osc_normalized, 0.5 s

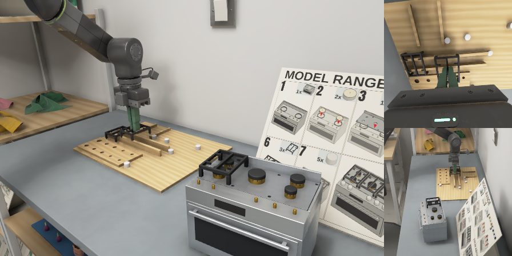R 653 -52 73, 0 0 -100, -18 -98 0, 3. Base. Camera 5 -650 393, 80 49 -36, 51 -86 -4

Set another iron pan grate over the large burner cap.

[-0.184, -0.374, 0.522, 0.001, -0.004, 0.037, 0.99, 0.000, 0.000, 0.000]
